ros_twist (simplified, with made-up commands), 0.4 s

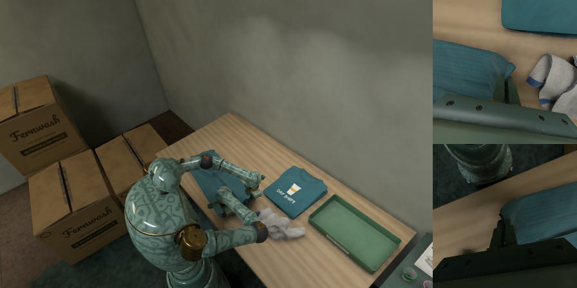R 334 16 75, 0 12 -99, 4 99 12, 4. L 526 11 75, 1 12 -99, -6 -99 -12, 5. Base. Camera 7 -805 1428, 29 68 -67, 85 -51 -14

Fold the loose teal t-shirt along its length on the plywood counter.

right_twist: {linear: {x: 0.003, y: 0.067, z: 0.131}, angular: {x: -0.14, y: 0.01, z: 0.00}}
right_gripper: {position: 0.005}
left_twist: {linear: {x: 0.004, y: 0.062, z: 0.129}, angular: {x: -0.14, y: 0.02, z: 0.02}}
left_gripper: {position: 0.005}
cmd_vel: {linear: {x: 0.000, y: 0.000}, angular: {z: 0.000}}
